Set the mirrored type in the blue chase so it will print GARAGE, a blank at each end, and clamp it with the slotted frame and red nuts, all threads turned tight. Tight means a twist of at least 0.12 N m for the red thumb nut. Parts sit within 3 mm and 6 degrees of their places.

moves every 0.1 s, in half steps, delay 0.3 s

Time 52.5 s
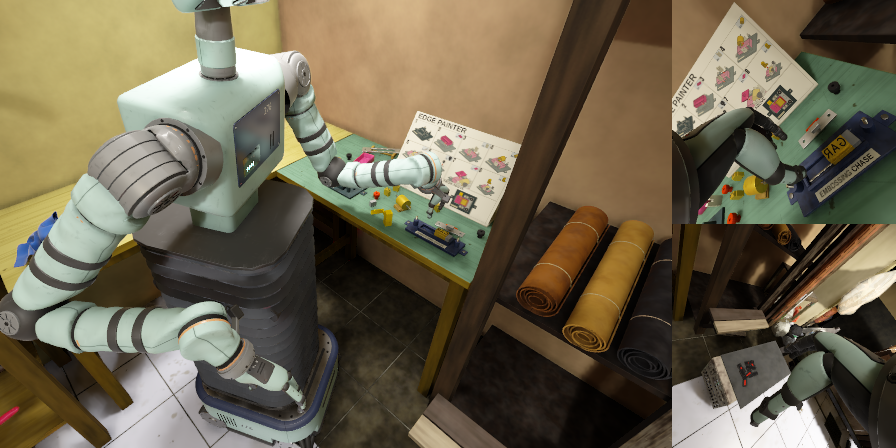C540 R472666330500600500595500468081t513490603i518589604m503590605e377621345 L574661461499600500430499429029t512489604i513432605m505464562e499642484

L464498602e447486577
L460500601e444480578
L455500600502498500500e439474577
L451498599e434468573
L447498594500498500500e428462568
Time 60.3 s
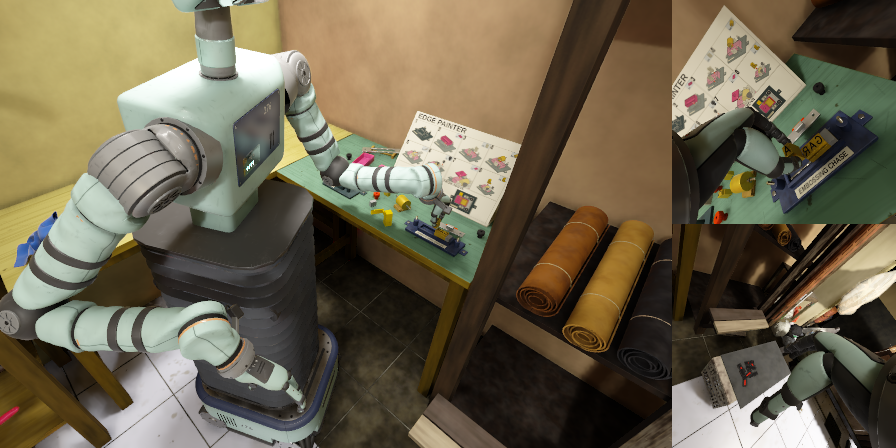C540 R472666330500600500595500468081t513490603i518589604m503590605e377621345 L576666453500600500429500429009t513477604i513447606m506463557e502641482

Lt501491498m500500498
Lt500492498i501509497m500499498
Li501508498
Lt500493499i501507498
L498498500502500500500
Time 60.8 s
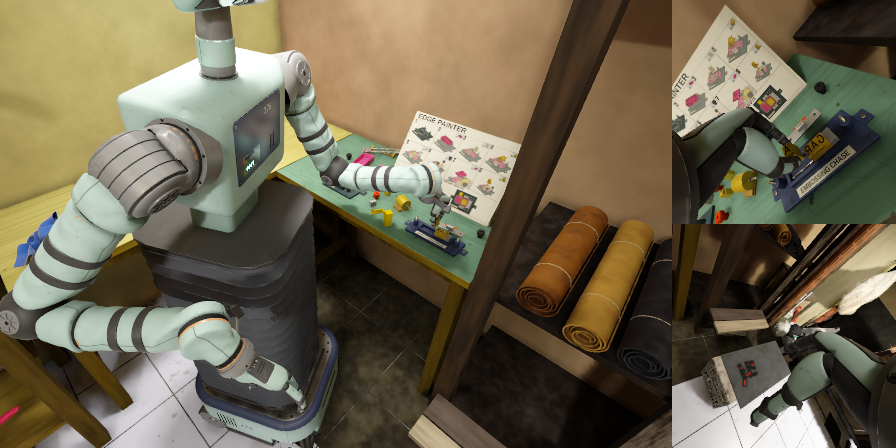C540 R472666330500600500595500468081t513490603i518589604m503590605e377621345 L575666453500600500429500429009t513476604i513448606m506463554e502641482

L495504503501502498500t501494499i501506498m500501501
L493508506t501495499i501505499m500501502
L497512505t500496499i500503499m500501503
L499514502500500498500t500497499m500500503
L499516502i500503499m500500503
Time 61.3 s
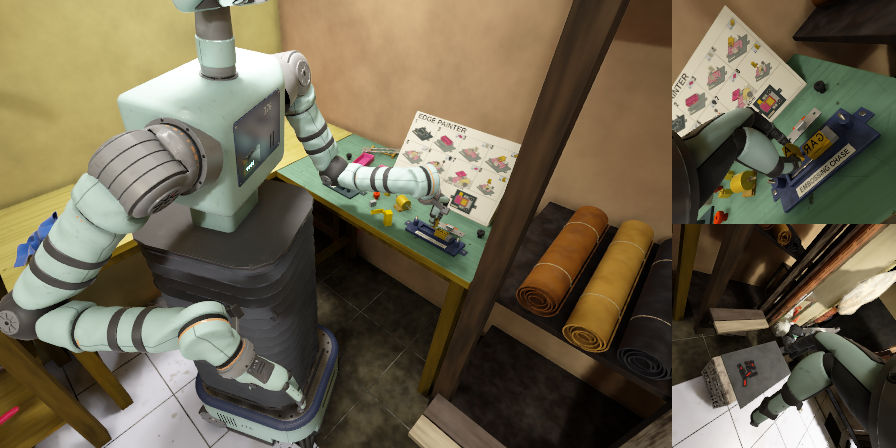C540 R472666330500600500595500468081t513490603i518589604m503590605e377621345 L575667454501600501429501430009t513477605i513448606m506462553e501641483

L498518500500500500500m500500503
L500514500t500494499i501506499
L500508500t501491498i502509498m500500499
L500504500t501490498i502510497m500500497
L502502500t500493498i501508497
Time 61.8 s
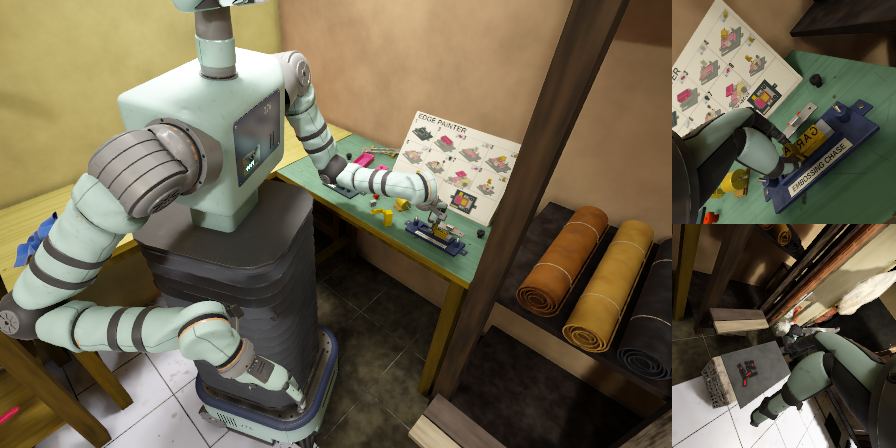C540 R472666330500600500595500468081t513490603i518589604m503590605e377621345 L575672454502600501429502430009t513477604i513447606m506463558e500641485

Lt500495499i500506498m500500498
L500498498t500496499i500505499
Lt501493498i501506498
L498496500t501492498i501508498
Lt500494499i501507498
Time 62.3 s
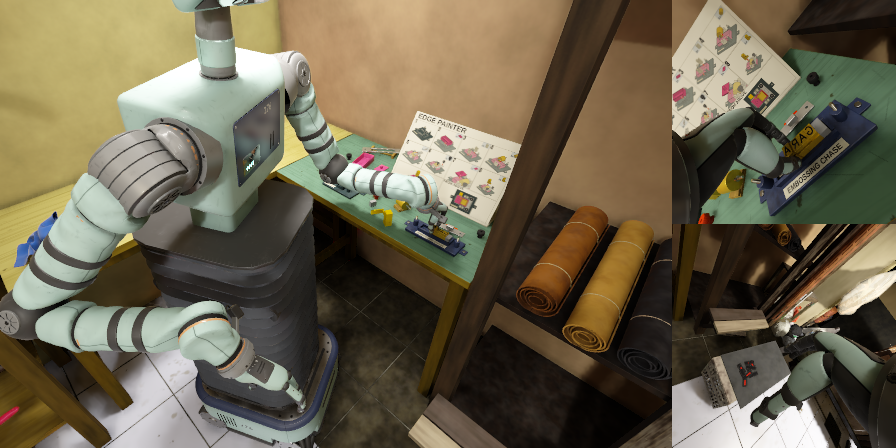C540 R472666330500600500595500468081t513490603i518589604m503590605e377621345 L575674454502600501429502430009t512477604i513448605m506463555e501641485

Lt500492498i501508498
Lt500495499i501506499
L499498502t500499500i500501500
L499500502t500501500i500499500
L498500500t500502500i500499500
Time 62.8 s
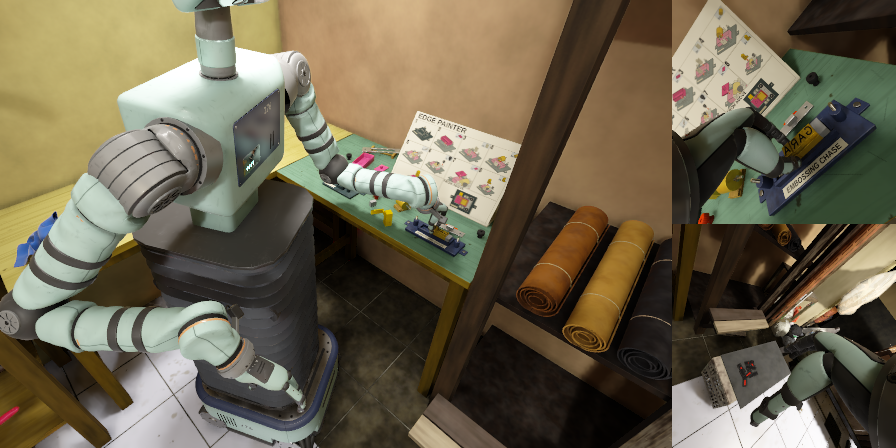C540 R472666330500600500595500468081t513490603i518589604m503590605e377621345 L575674453502600501429502430009t512476604i513447606m506463555e501641485

L498500500t501502500i500498500
Lt501503500i500497500
L500496502t500506500i500491499m500500502
L500490502i500490499m500500504e505498505
L498480500t500503500i500494499m500500505
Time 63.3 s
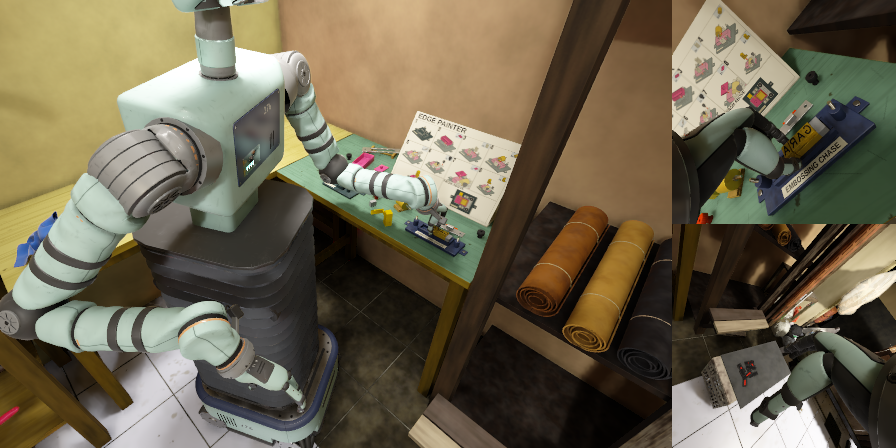C540 R472666330500600500595500468081t513490603i518589604m503590605e377621345 L575674453502600501429502430012t513478605i513445606m506463555e501641485

L498466500i500499500m499500505
L497458503500502500500
L493454512502510501500m500500502
L486452526503518505500
L473452548504524509500m500500501e485500545
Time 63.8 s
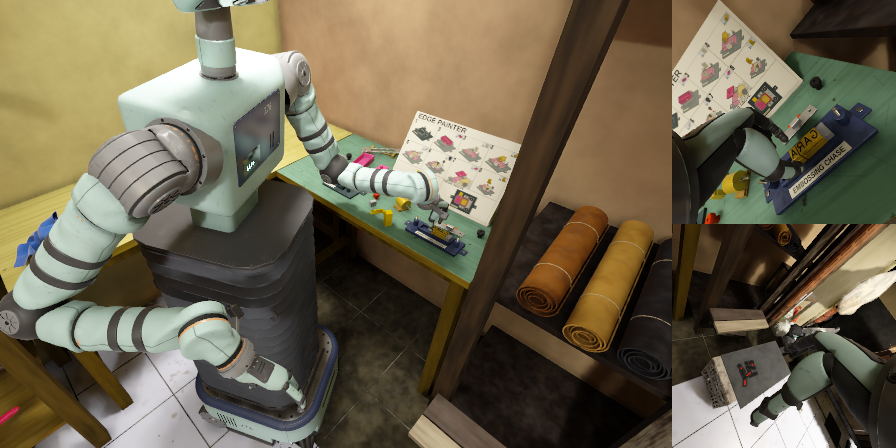C540 R472666330500600500595500468081t513490603i518589604m503590605e377621345 L575669453502600500428502430021t513483605i513437605m505463560e501641485

L463456567504530509500
L458462577505530511500
L455468582505530513500
L455474584505530513500e461484582
L457478583505530513500e461474588
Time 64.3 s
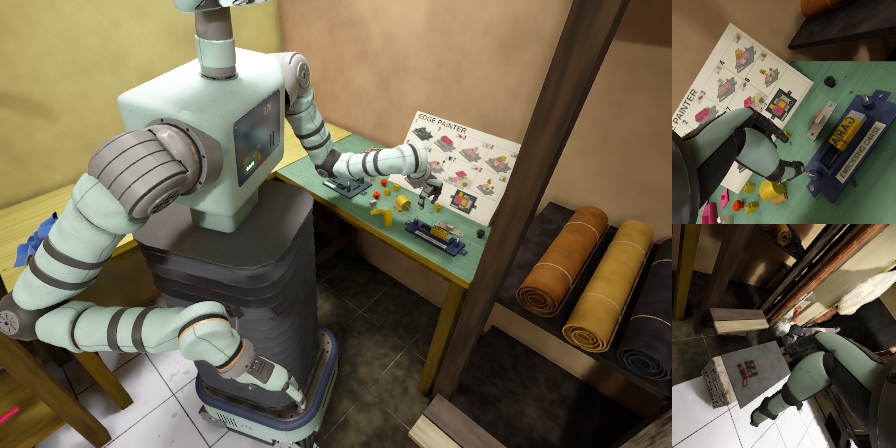C540 R472666330500600500595500468081t513490603i518589604m503590605e377621345 L567657468495600505414498450021t513483605i513438605m505463562e495641497

L457480583507530513500e458466587
L456484586507530513500
L458486585507528511500
L458488585508528508500
L458490585510530506500
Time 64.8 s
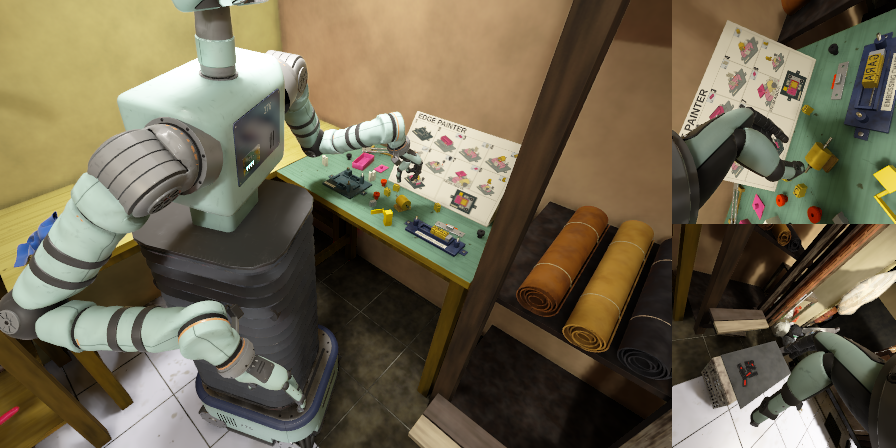C540 R472666330500600500595500468081t513490603i518589604m503590605e377621345 L556651489487598512404490474021t513483605i513438605m505463562e486635517

L460492585511530503500
L462492586511530501500
L467494589510530499500e416456526
L472498592511532495500e418462511
L480500592511532493500e430462508
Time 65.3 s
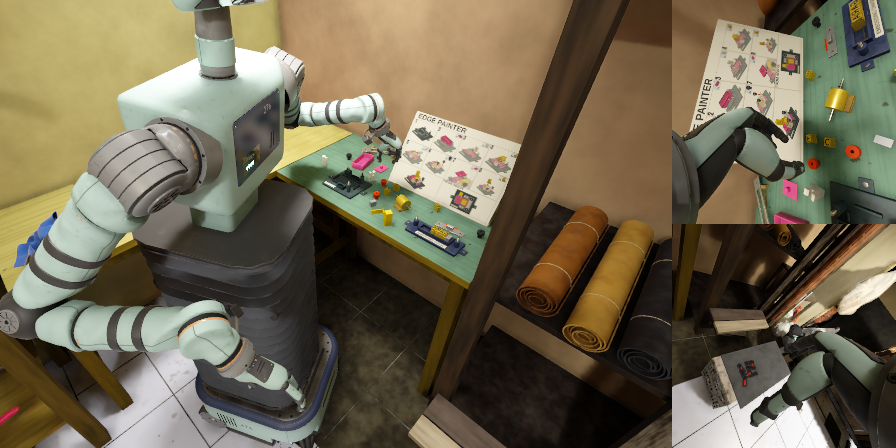C540 R472666330500600500595500468081t513490603i518589604m503590605e377621345 L544649513487596524401486501021t513483605i513438605m505463562e467620537

L491502593508534492500e448466505
L503506594508534490500e466474504
L519510590507534488500e489482507
L534516584507534486500e513492509
L549524572504536484500e535504510
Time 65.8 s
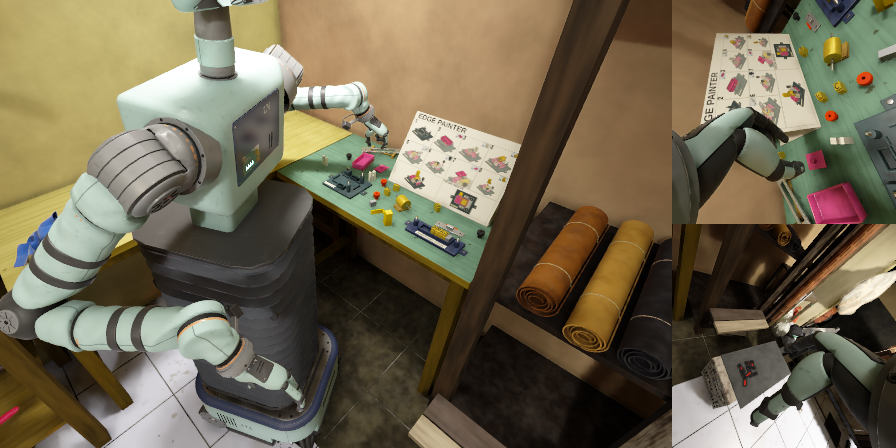C540 R472666330500600500595500468081t513490603i518589604m503590605e377621345 L539649539501594534405490531021t513483605i513438605m505463562e446609541

L562534557505536486500e557520504
L570542540505536486500
L572544525503534487500
L569542511501528489500
L559534504502522491500
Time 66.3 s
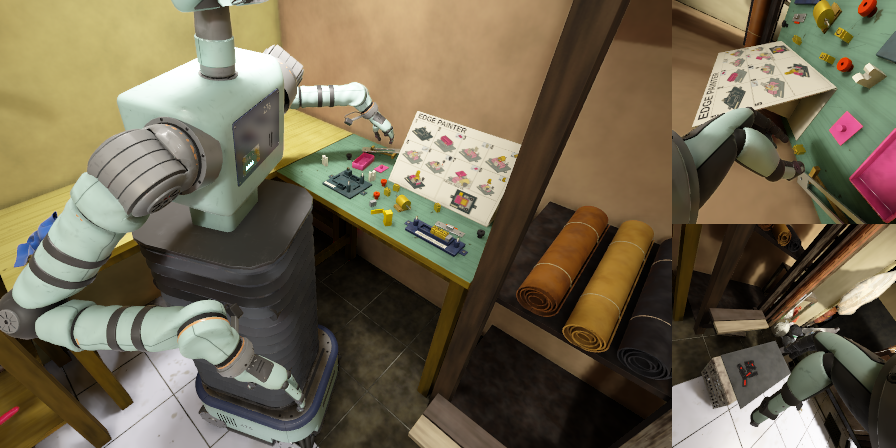C540 R472666330500600500595500468081t513490603i518589604m503590605e377621345 L552657560525591534420500560021t513483605i513438605m505463562e452608543

L543526497
L528516495501504498500
L513504495
hold
hold
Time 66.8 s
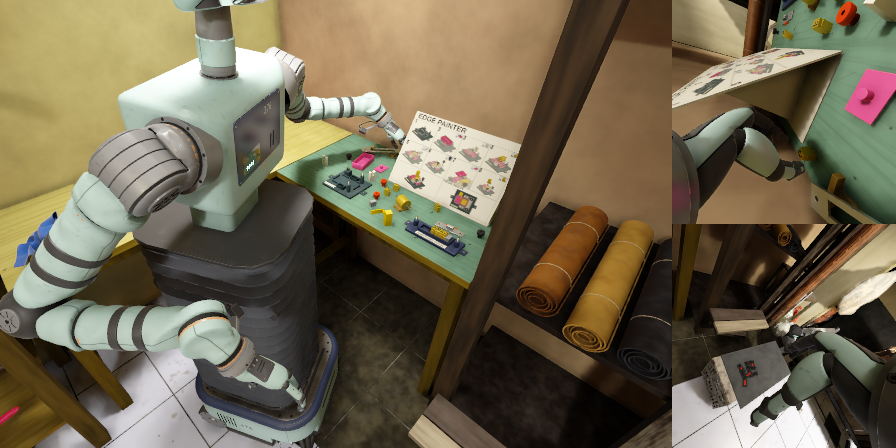C540 R472666330500600500595500468081t513490603i518589604m503590605e377621345 L568667563538588528433505574021t513483605i513438605m505463562e472616540

hold
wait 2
L501498496
hold
hold
L506506500
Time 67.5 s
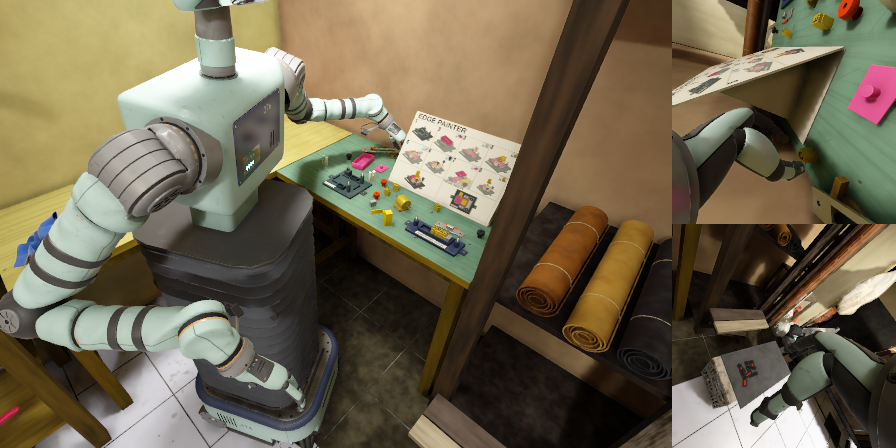C540 R472666330500600500595500468081t513490603i518589604m503590605e377621345 L569668563538588528433505574021t513483605i513438605m505463562e474617539

L513516501500498500500
L515524502500496500500
L516526506500496500500
L514522505
L511518503
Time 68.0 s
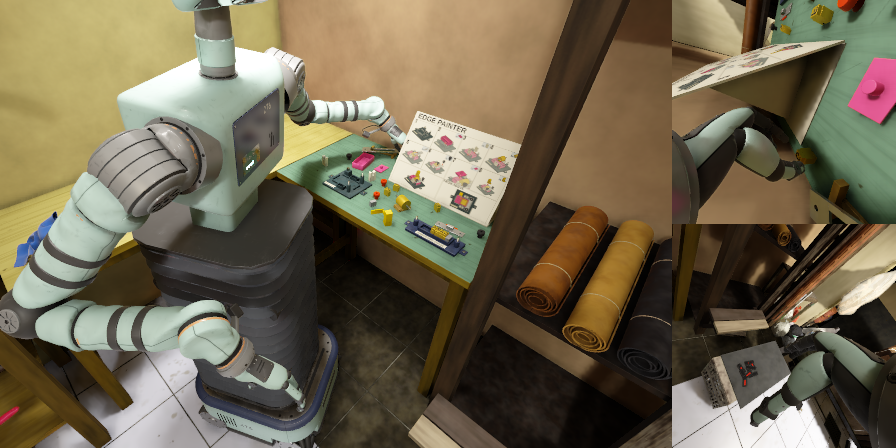C540 R472666330500600500595500468081t513490603i518589604m503590605e377621345 L571671563538588528433505574021t513483605i513438605m505463562e476618538

L507512502
L504506501
hold
hold
hold
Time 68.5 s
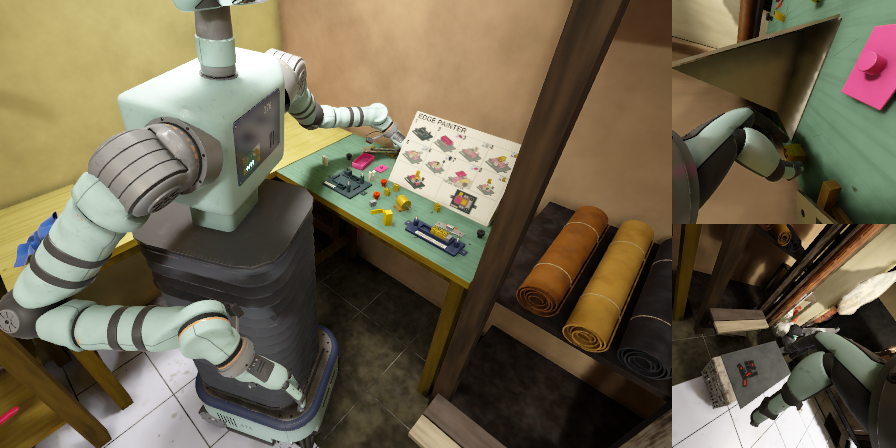C540 R472666330500600500595500468081t513490603i518589604m503590605e377621345 L574677564538588529432506573021t513483605i513438605m505463562e483620535

Lt500495500i500505500
hold
Lt500495500i500505500
Lt500495500i500505500
Lt500496500i500505500
Lt500499500i500501500
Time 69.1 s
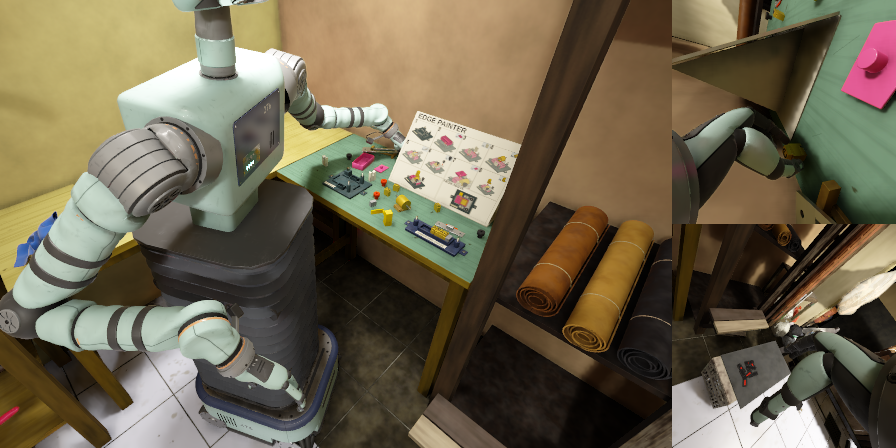C540 R472666330500600500595500468081t513490603i518589604m503590605e377621345 L574677564538588529432505573015t513480605i513442605m505463562e483621535

Lt500494498i500506498m500500499
Lt501488496i502512496m500500497
Lt501484495i502516495
Lm500500497
L498494499m500500497
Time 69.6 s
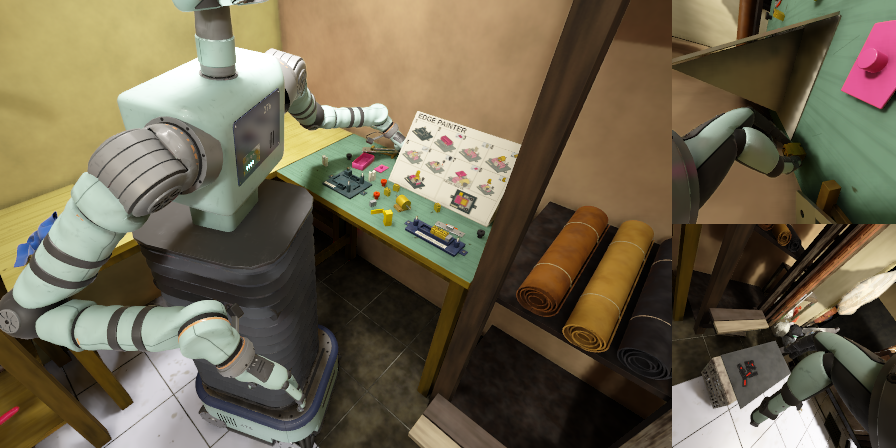C540 R472666330500600500595500468081t513490603i518589604m503590605e377621345 L574677564538588529432505573008t513475604i513446605m505463561e483621535

L497488497
L493480496m500500497
L488472495
L483464492
L481460488m500500498
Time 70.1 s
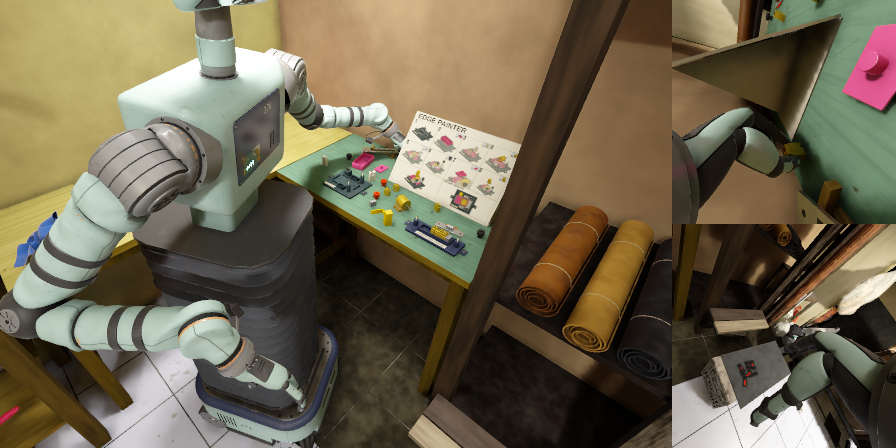C540 R472666330500600500595500468081t513490603i518589604m503590605e377621345 L574676564538588529432505573007t513475604i513447605m505463557e483620535

L475458490500504500500
L465458492500512500500
L449456494500520500500m500499498
L431454495498526500500
L419456483498530500500
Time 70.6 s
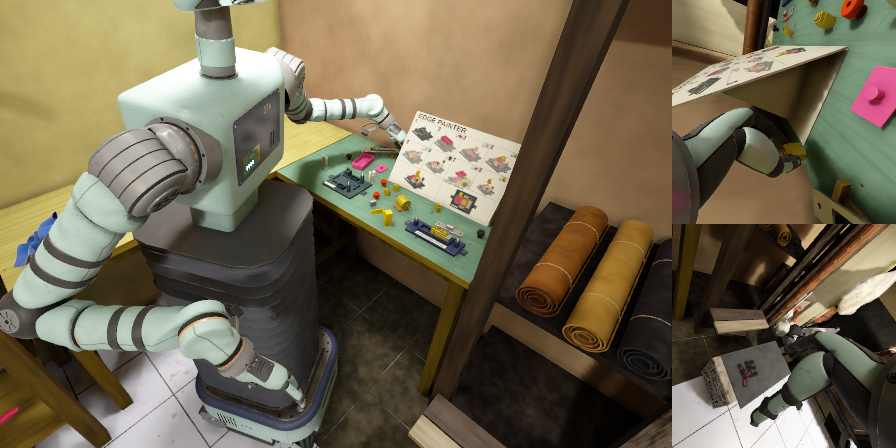C540 R472666330500600500595500468081t513490603i518589604m503590605e377621345 L567665562539588528435505575007t513475604i513447605m505463554e471616540

L416464462500532500500
L420472444500532500500
L429478431498532500500
L442484420498532500500
L461488411498532500500
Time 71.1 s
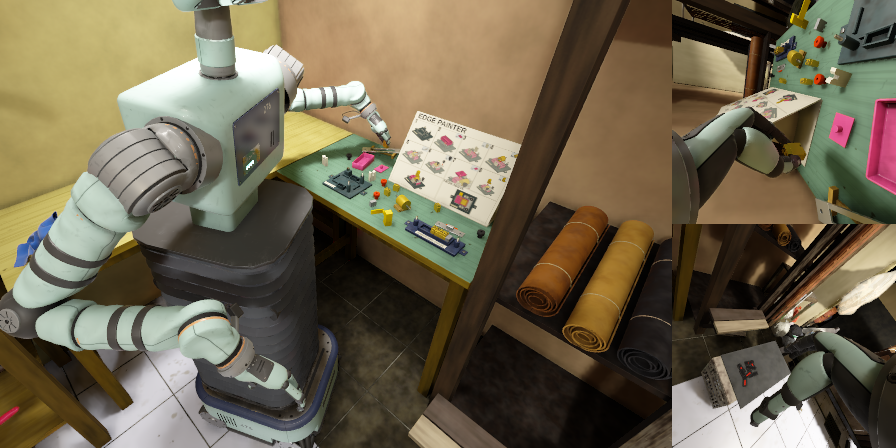C540 R472666330500600500595500468081t513490603i518589604m503590605e377621345 L548656555544588518455505589008t513475604i513447605m505462552e457611542

L478492405498532500500
L493496399498532500500
L507498399500530500500
L520500400500530500500
L527502402498532500500
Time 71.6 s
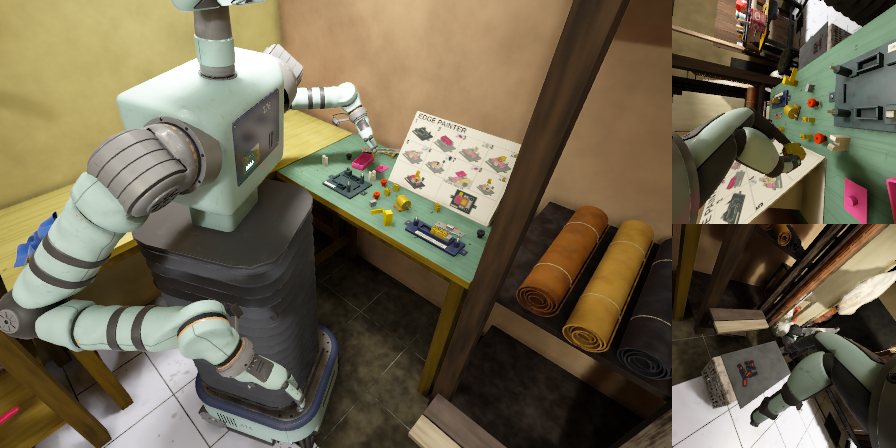C540 R472666330500600500595500468081t513490603i518589604m503590605e377621345 L537653531547588504482505598008t513475604i513447605m505462552e444608540

L531504403498532500500
L537504404498532500500
L540504407500532500500
L543504409500530500500e590526488
L548504412498530500500
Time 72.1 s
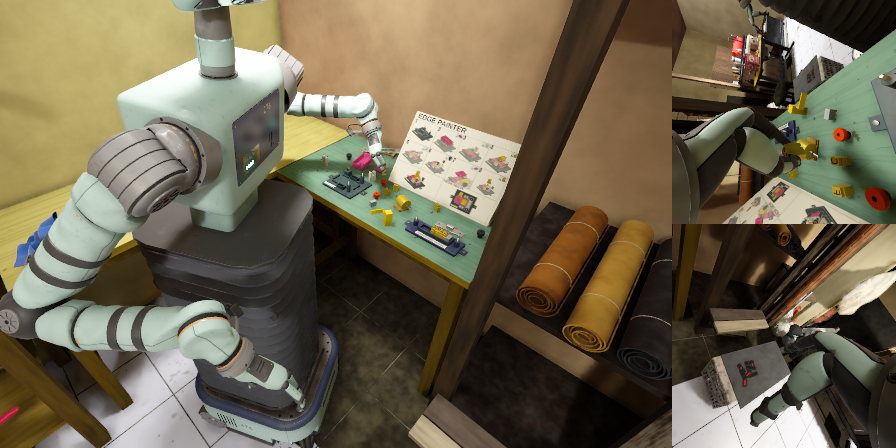C540 R472666330500600500595500468081t513490603i518589604m503590605e377621345 L543654504546588490511505599008t513475604i513447605m505462552e455612542

L552506412500532500500
L555508416500530498500
L557508417500530498500
L557510417500530500500
L553514425500530500500
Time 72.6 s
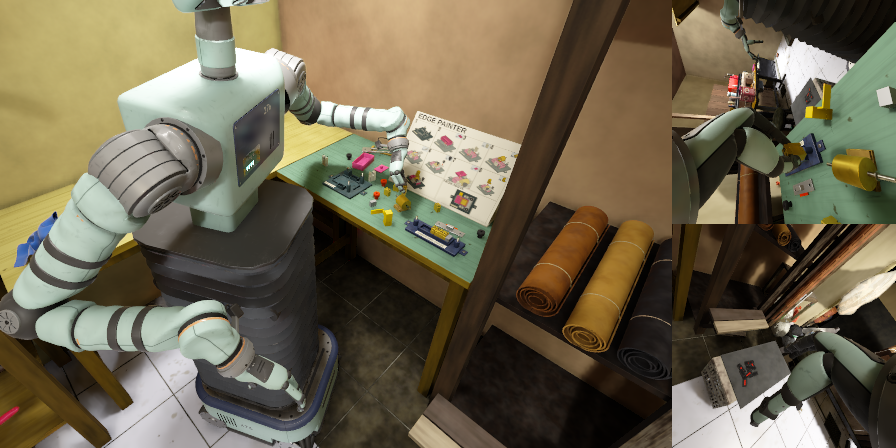C540 R472666330500600500595500468081t513490603i518589604m503590605e377621345 L556657479541588477540505591008t513475604i513447605m505462552e481618538

L545520435500530498500
L533522450500526498500
L519524470500522500500
L509518487500514500500
hold
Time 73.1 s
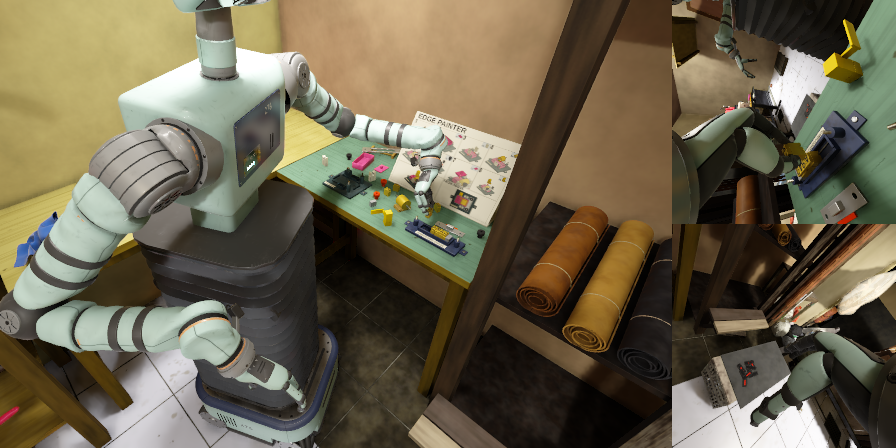C540 R472666330500600500595500468081t513490603i518589604m503590605e377621345 L572663457532588465567505574008t513475604i513447605m505462552e511622520

hold
hold
hold
hold
hold
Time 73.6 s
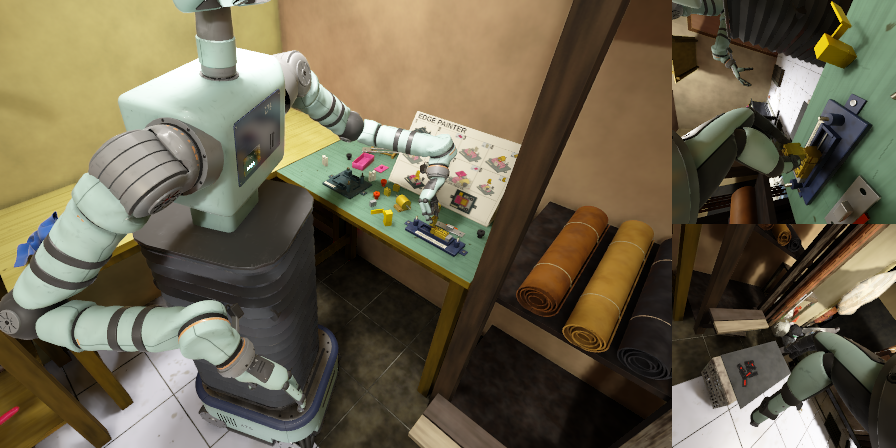C540 R472666330500600500595500468081t513490603i518589604m503590605e377621345 L573666455529588463571506570008t513475604i513447605m505462552e514622516

L496496501
hold
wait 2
L495504505502504500500
L492510508502506501500
L493512506502504501500
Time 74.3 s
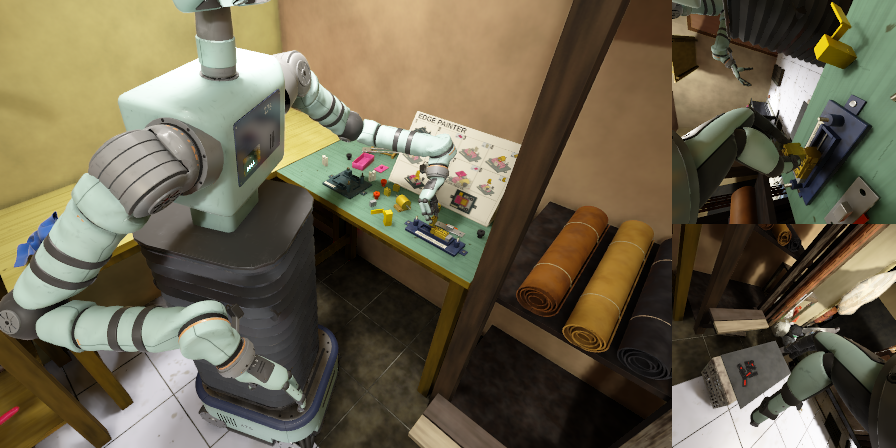C540 R472666330500600500595500468081t513490603i518589604m503590605e377621345 L573666455530588463571505570008t513475604i513447605m505462552e514622516

L496512501
L498514500
L498516500
L500514500
L500510498
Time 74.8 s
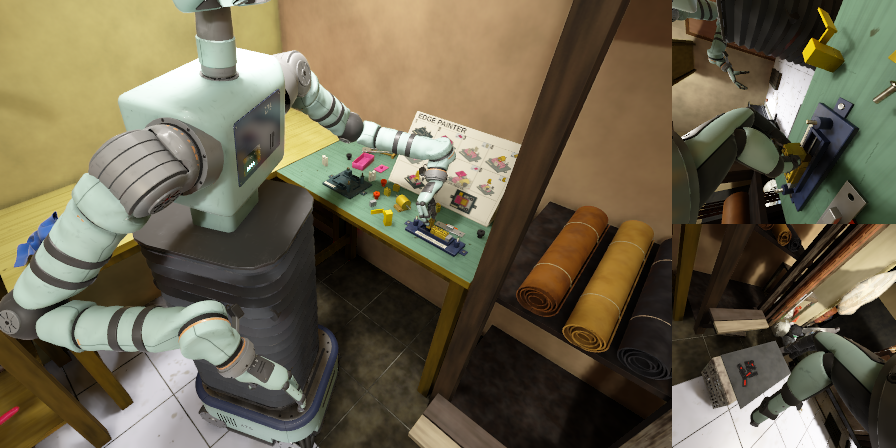C540 R472666330500600500595500468081t513490603i518589604m503590605e377621345 L572670457528589464573505568008t513475604i513447605m505462552e513623515

L500506498
L501502498
hold
L500496498
hold
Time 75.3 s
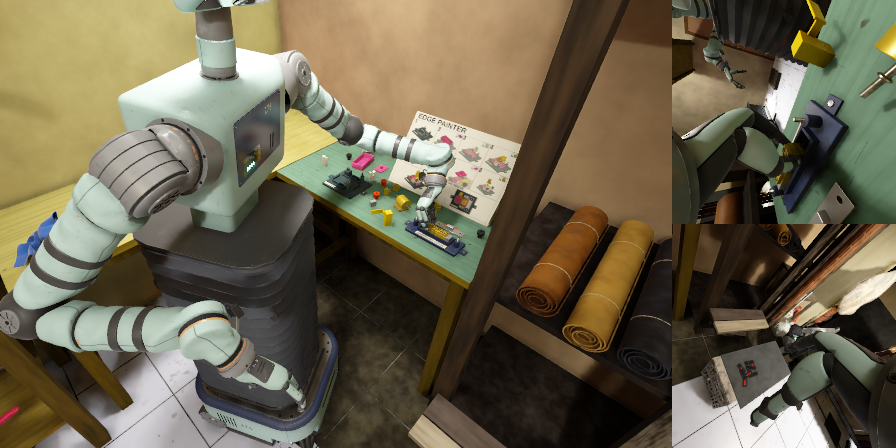C540 R472666330500600500595500468081t513490603i518589604m503590605e377621345 L572674456528589464573505568008t513475604i513447605m505462552e514624513

hold
L498498500t500489497i502511497
L498500500t500496499i501504499
L498500500t500501500i500499500
Lt500501500i500499500
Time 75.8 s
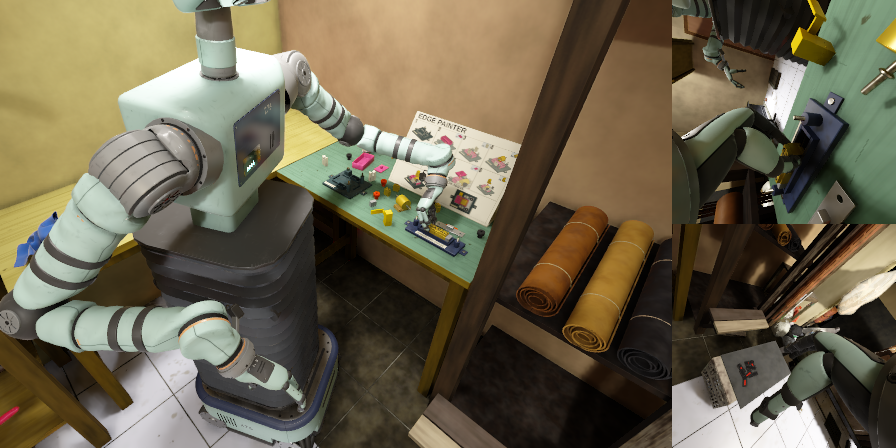C540 R472666330500600500595500468081t513490603i518589604m503590605e377621345 L572674456528589464573505568008t513475604i513447605m505462552e514624513

L498500500t500502500i500498500
Lt500502500i500498500
L500490500t501506500i500494500m500500502
L500480500t501514500i500489500m500501505
L498470500t500512500i500490500
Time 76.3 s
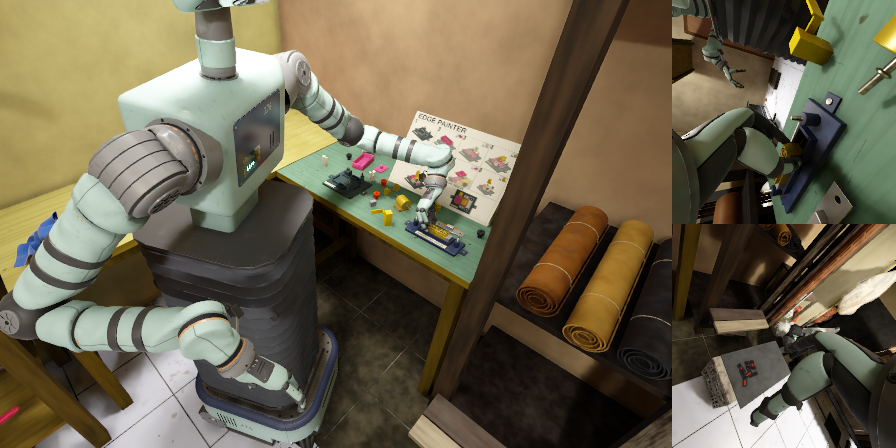C540 R472666330500600500595500468081t513490603i518589604m503590605e377621345 L572675456528589464573505568011t512477604i513444605m505462552e514625513

L498462500t500507500i500493500m500500505
L498468500502492501500m500500505
L501478504505482505500e492498510
L505482511508474508500m500500503
L506482517509468510500
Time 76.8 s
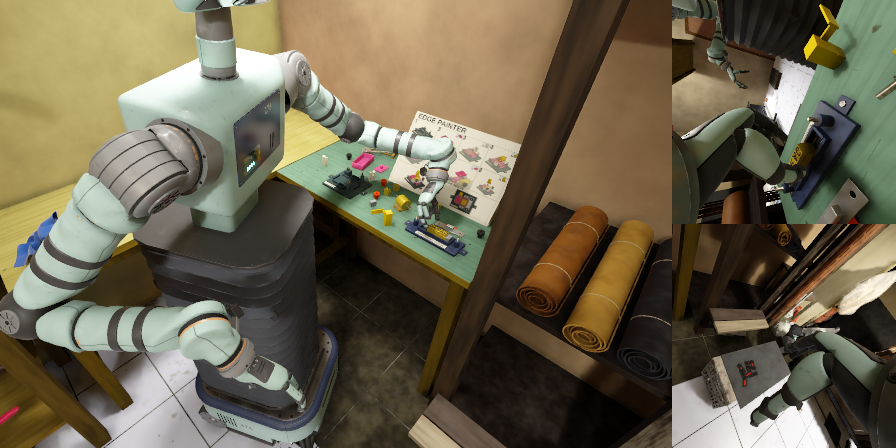C540 R472666330500600500595500468081t513490603i518589604m503590605e377621345 L572668456528590466571504570029t513489604i513433605m505463559e514622516

L510484524509466510500m500500501
L515486533509466512500
L516490539507466513500
L520492545507466513500
L520494546507466513500
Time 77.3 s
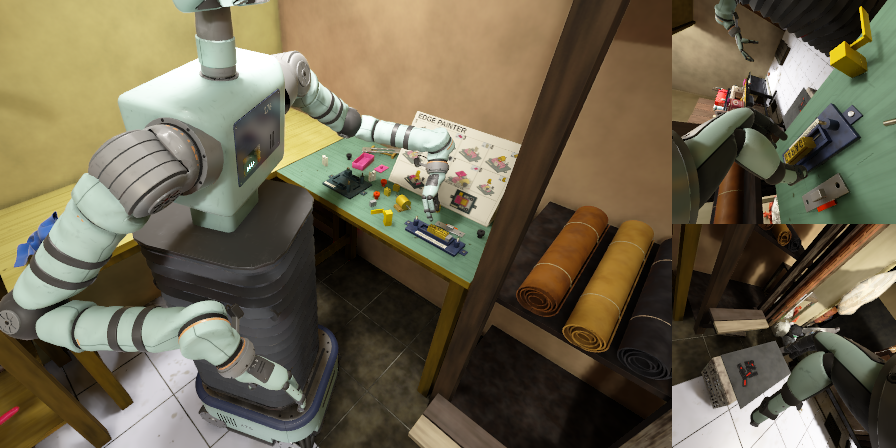C540 R472666330500600500595500468081t513490603i518589604m503590605e377621345 L575665461528594480550504587029t513489604i513433605m505463562e512620520

L520496545505466513500
L522498544503466514500
L522498544503466514500
L519500541503466514500
L515502535503466514500
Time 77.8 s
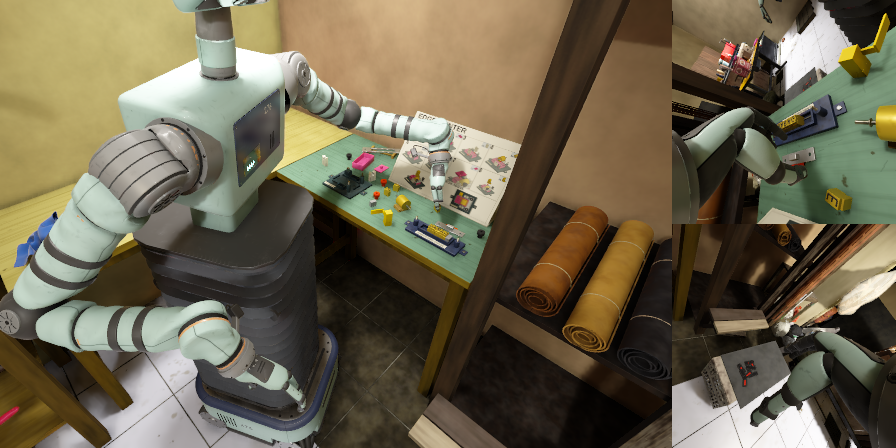C540 R472666330500600500595500468081t513490603i518589604m503590605e377621345 L581664475518598495515503599029t513489604i513433605m505463562e512615525

L513504528502466514500
L510508522500468515500
L505508513501472512500
L501506506500478508500
L500502502499488504500
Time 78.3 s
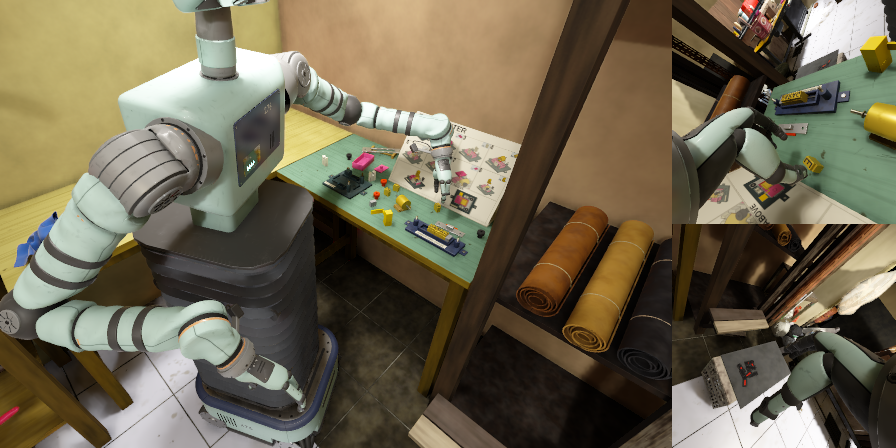C540 R472666330500600500595500468081t513490603i518589604m503590605e377621345 L585666484506600500485501599029t513489604i513433605m505463562e513613527

hold
L498498500
hold
L498498500t500497500i500503500
L498506499500498500500t500491500i500508500
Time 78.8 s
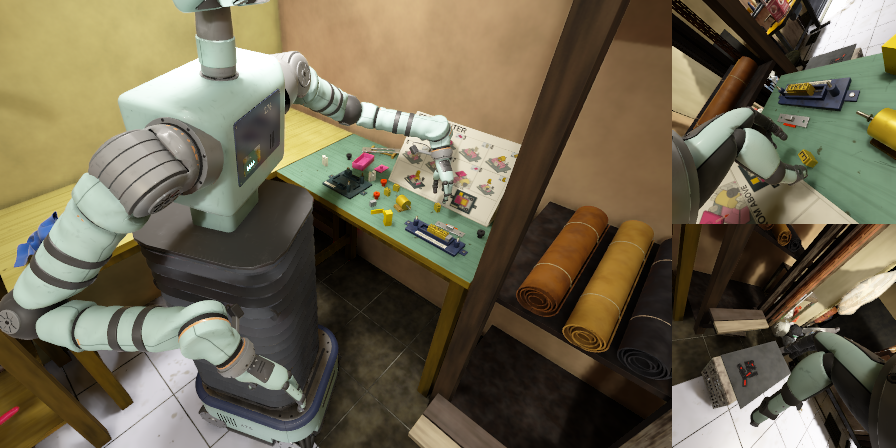C540 R472666330500600500595500468081t513490603i518589604m503590605e377621345 L586667485500600500472500596029t513489604i513433605m505463562e513613527

L498518499500496500500t500488500i500512500
L498528499501494498500t500489500i500512500
L498530499t500499500i500502500
L500526500500498500500t500494499i501507498m500500499
L500520500t500498500i500502500m500501500
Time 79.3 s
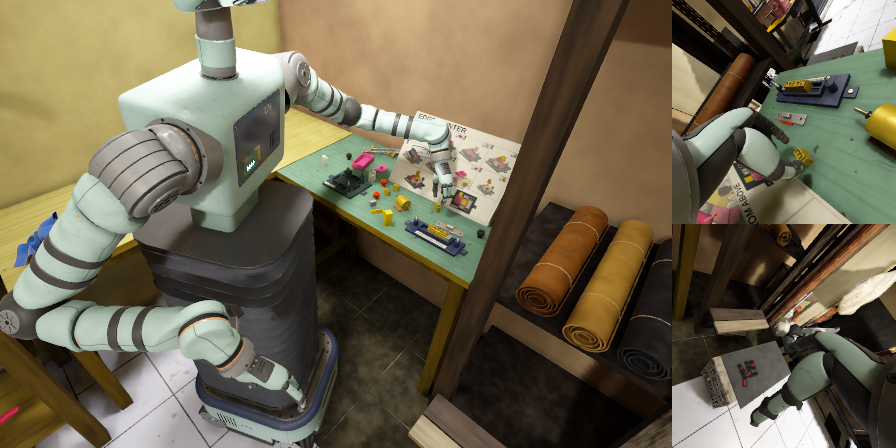C540 R472666330500600500595500468081t513490603i518589604m503590605e377621345 L585672485500600500469500595013t513479604i513443606m505463562e512615525

L498508500t500497500
Li500501500
Lt500493498i501508497m500500498
Lt501487496i502514495m500500497
Lt501486495i502514495
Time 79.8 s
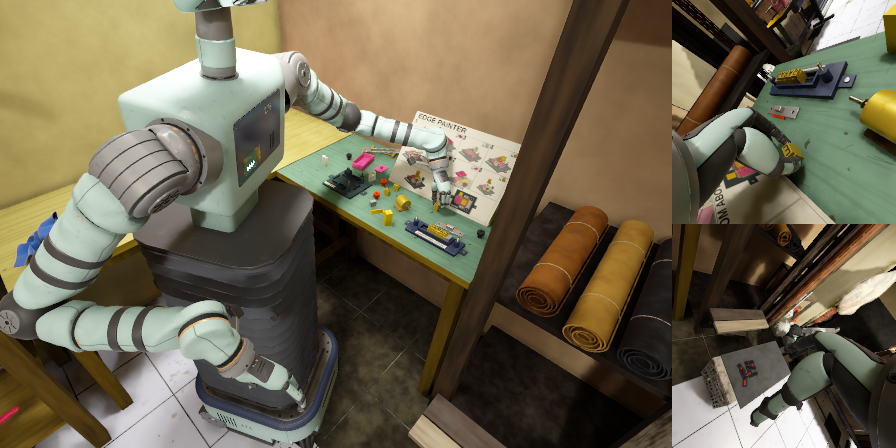C540 R472666330500600500595500468081t513490603i518589604m503590605e377621345 L586677485500600500469500595010t513477604i513446606m505464562e512617523

Lt501485495i502514495m500500497
Lm500500497
L498494499t501486496
L498480499m500500497
L500464498500498500500
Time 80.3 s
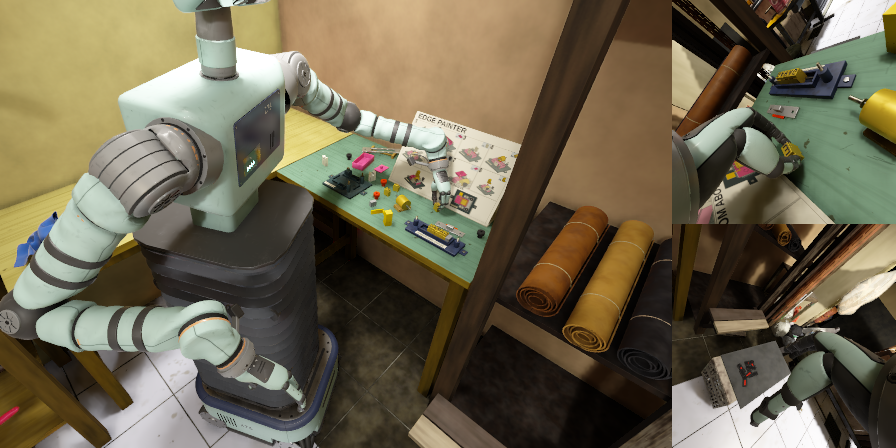C540 R472666330500600500595500468081t513490603i518589604m503590605e377621345 L585677485500600500469500595007t513475604i513448605m506464559e512617523

L496446493500484500500
L487432481500468500500m500500498
L473438457500462500500e471486532
L463454435500462500500
L458476424500462500500m500499499
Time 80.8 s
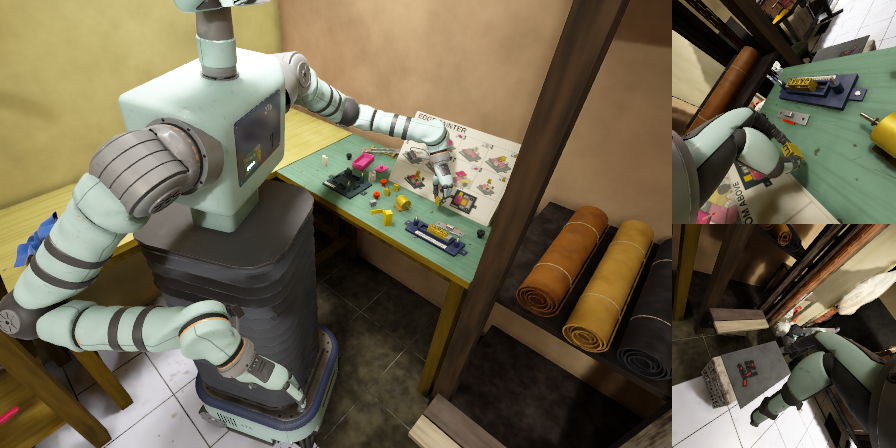C540 R472666330500600500595500468081t513490603i518589604m503590605e377621345 L585668484500600500460500592007t513475604i513448605m506464555e511615527

L455494421498462500500
L460506425498462500500e483544473
L468514438498462500500
L478518460498462499500
L487518481500460498500
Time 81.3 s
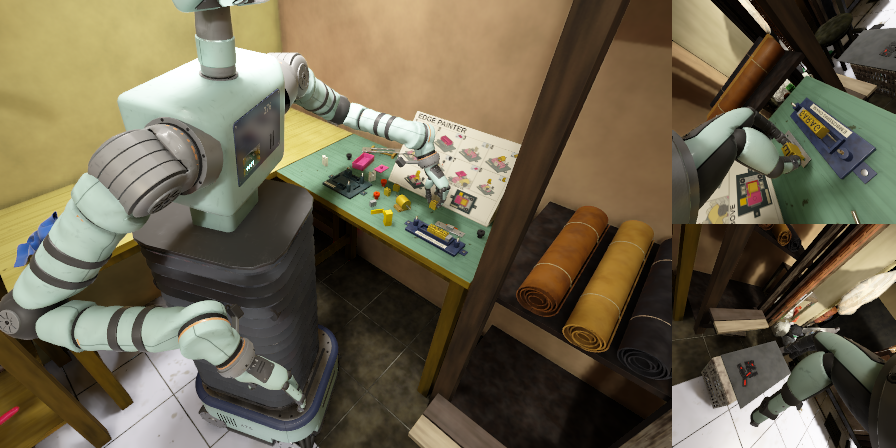C540 R472666330500600500595500468081t513490603i518589604m503590605e377621345 L575661465500600501430499571008t513475604i513448605m506463553e505615531

L494512491500452500500
L498502499500440500500
L500498500500420500500
L500498500500402500500
L498496499502396500500
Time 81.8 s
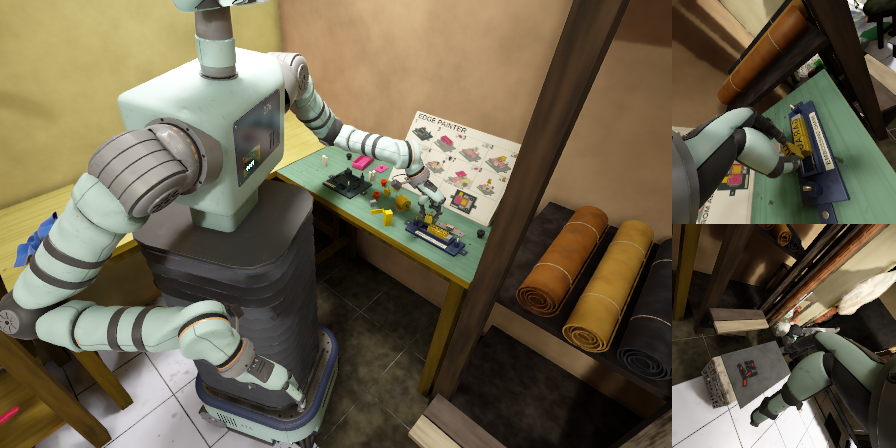C540 R472666330500600500595500468081t513490603i518589604m503590605e377621345 L571666457500600500407500536008t513475604i513448605m506463553e499628521

L498496499502398501500
L498498500502412501500e500522385
L498498500502434501500e516502434
L498498500502464500500
L498498500502488500500
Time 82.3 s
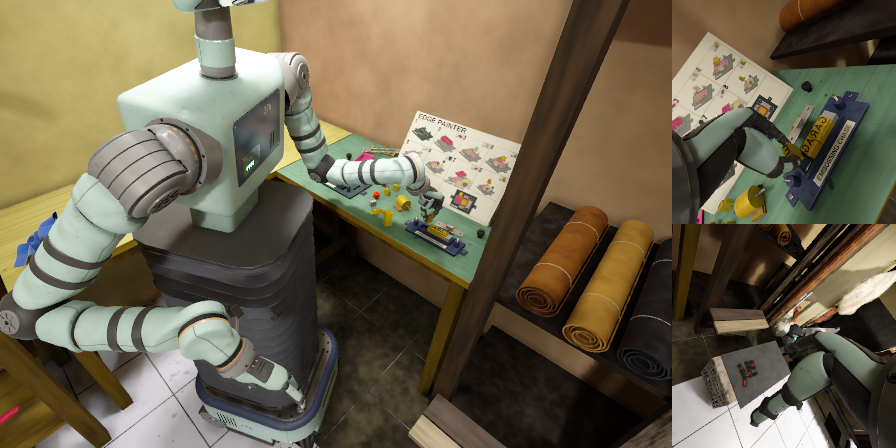C540 R472666330500600500595500468081t513490603i518589604m503590605e377621345 L571666457499600499414499449008t513475604i513448605m506463553e492643490

L499498502
hold
hold
hold
L499502504e503498514
L498506507498500499500e504498524
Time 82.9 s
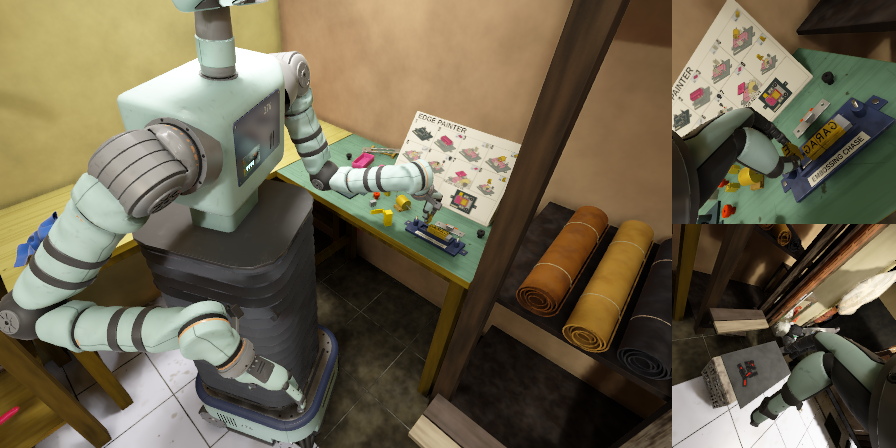C540 R472666330500600500595500468081t513490603i518589604m503590605e377621345 L571666457500600500429500430008t513475604i513448605m506463553e494644481

L498510507e501500520
L499514502
L500516502
L498516500
L498516500
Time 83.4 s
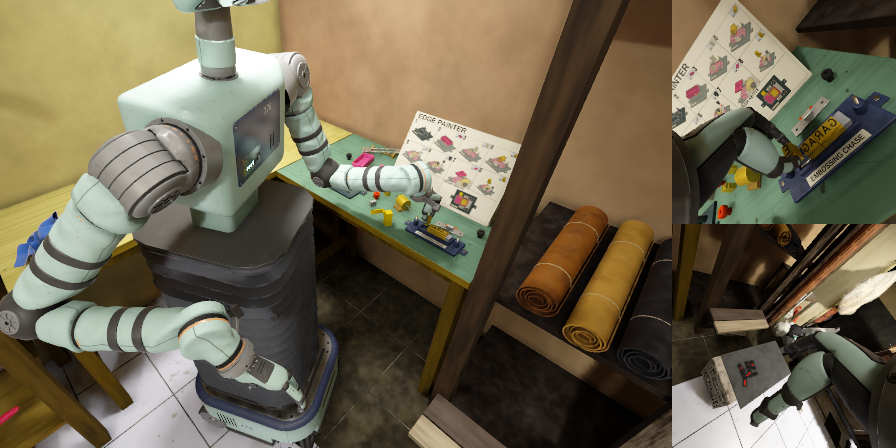C540 R472666330500600500595500468081t513490603i518589604m503590605e377621345 L571669458500600500429500430008t513475604i513448605m506463553e495644485

L500512500
L501506498
L501500498
L502498500
hold
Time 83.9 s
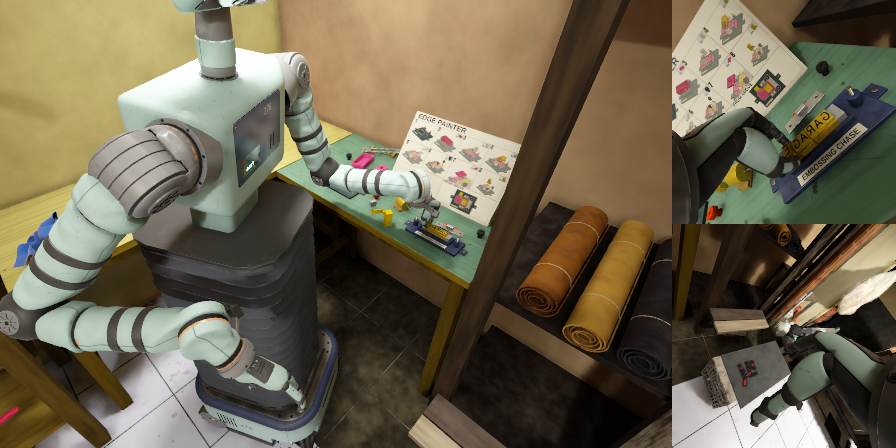C540 R472666330500600500595500468081t513490603i518589604m503590605e377621345 L571673458500600500429500430008t513475604i513448605m506463553e495644486

L500496500
hold
hold
L498500500t501489497i502511497
Lt500496499i501504499
L499500502t500501500i500499500
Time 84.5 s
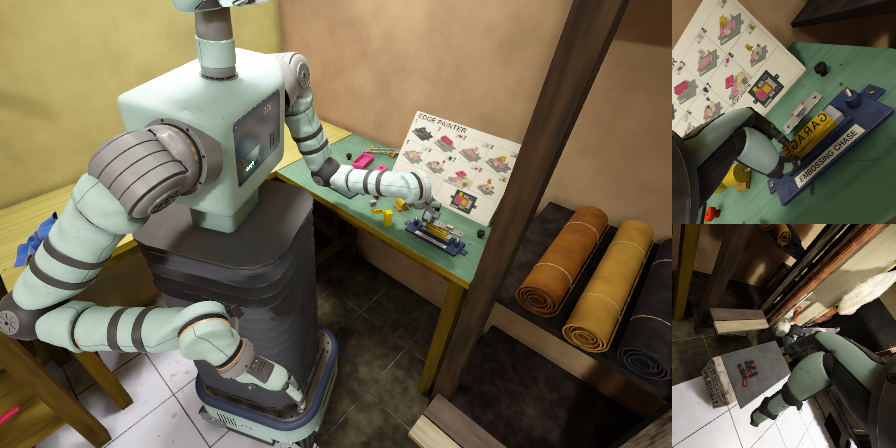C540 R472666330500600500595500468081t513490603i518589604m503590605e377621345 L571674457500600500429500430008t513475604i513448605m506463553e495643485

Lt500501500i500499500
L498500500t500502500i500498500
L500498500t500502500i500498500
L500490502t500506500i500494500m500500501
L499482502t500511500i499488500m500501505
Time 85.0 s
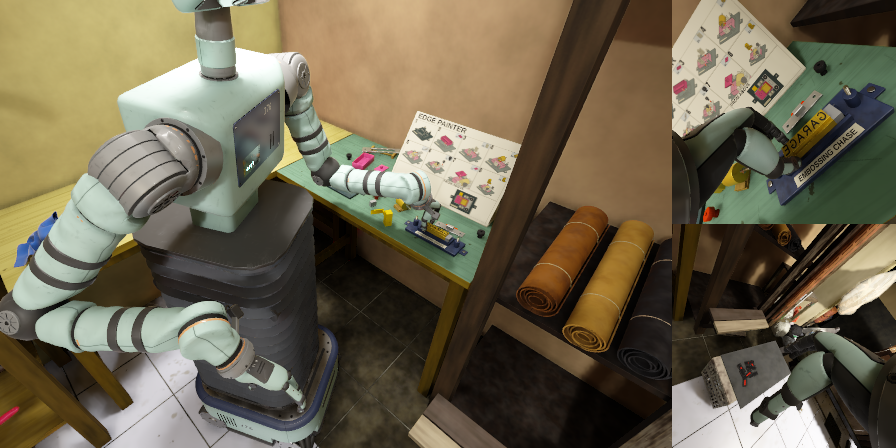C540 R472666330500600500595500468081t513490603i518589604m503590605e377621345 L571674458500600500429500430010t513477604i513446605m506463553e495643486

L498470500i500489500m500500505
L498462500m500500505
L495460505500504500500m500500505e502498500
L487462514500508500500
L468466529500512500500
